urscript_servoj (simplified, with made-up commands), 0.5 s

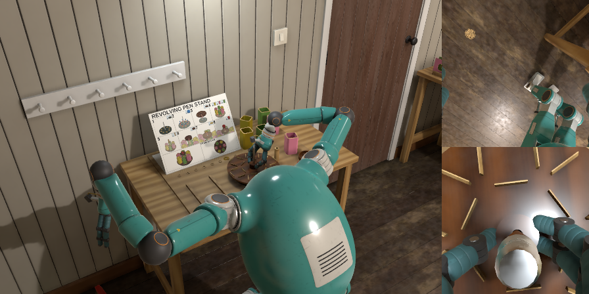R joints 97 96 -60 127 -68 62 -120, 438 -194 854, 7 44 -89, 99 -13 1, 31, tips 0 -24 145, 12 24 146, -12 25 146. L joints 116 141 -65 108 -65 110 -53, 262 548 1009, 0 0 -100, 61 -79 0, 126, tips 0 75 145, 12 -74 147, -12 -74 147. Torso joints 329. Base. Camera -811 807 1998, 70 -46 -55, -57 -82 -3
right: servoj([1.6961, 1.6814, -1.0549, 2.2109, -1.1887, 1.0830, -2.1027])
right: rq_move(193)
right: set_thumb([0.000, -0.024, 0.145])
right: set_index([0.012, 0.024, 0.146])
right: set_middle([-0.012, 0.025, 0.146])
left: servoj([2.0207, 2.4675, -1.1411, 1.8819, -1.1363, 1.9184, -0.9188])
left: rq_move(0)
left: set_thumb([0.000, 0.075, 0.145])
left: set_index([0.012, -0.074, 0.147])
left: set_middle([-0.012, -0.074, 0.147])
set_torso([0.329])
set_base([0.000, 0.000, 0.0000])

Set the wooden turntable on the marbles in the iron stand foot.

right: servoj([1.7007, 1.6803, -1.0500, 2.2088, -1.1845, 1.0891, -2.1001])
right: rq_move(191)
right: set_thumb([0.000, -0.025, 0.145])
right: set_index([0.012, 0.026, 0.146])
right: set_middle([-0.012, 0.026, 0.147])
left: servoj([2.0207, 2.4678, -1.1422, 1.8816, -1.1367, 1.9180, -0.9197])
set_base([0.000, 0.000, -0.0001])
